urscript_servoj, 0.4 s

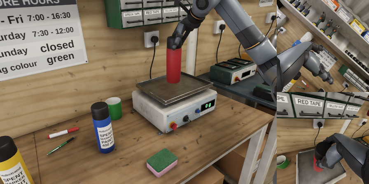R joints -29 75 76 103 -123 104 -113, 360 -612 356, 43 5 -90, 10 -99 -1, 62, tips 17 12 124, 28 93 127, 6 88 125, -16 85 121. L joints 41 22 11 93 -84 58 -148, 577 91 473, -12 -99 5, -93 9 -34, 96, tips 17 13 122, 29 -106 124, 6 -107 125, -18 -107 121. Torso joints 676. Camera 321 182 522, 23 -87 -44, -97 -23 -6
servoj([-0.5028, 1.3110, 1.3334, 1.7942, -2.1436, 1.8072, -1.9651]) # right
rq_move(90) # right
set_thumb([0.017, 0.012, 0.124]) # right
set_index([0.028, 0.093, 0.127]) # right
set_middle([0.006, 0.088, 0.125]) # right
set_ring([-0.016, 0.085, 0.121]) # right
servoj([0.7212, 0.3786, 0.1885, 1.6279, -1.4735, 1.0118, -2.5890]) # left
rq_move(0) # left
set_thumb([0.017, 0.013, 0.122]) # left
set_index([0.029, -0.106, 0.124]) # left
set_middle([0.006, -0.107, 0.125]) # left
set_ring([-0.018, -0.107, 0.121]) # left
set_torso([0.676])

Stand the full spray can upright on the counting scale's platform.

servoj([-0.5493, 1.2481, 1.3296, 1.7830, -2.2204, 1.7541, -1.9448]) # right
rq_move(130) # right
set_thumb([0.019, 0.038, 0.119]) # right
set_index([0.030, 0.088, 0.128]) # right
set_middle([0.005, 0.073, 0.123]) # right
set_ring([-0.016, 0.086, 0.121]) # right
servoj([0.7225, 0.3808, 0.1903, 1.6290, -1.4729, 1.0125, -2.5860]) # left
set_torso([0.675])
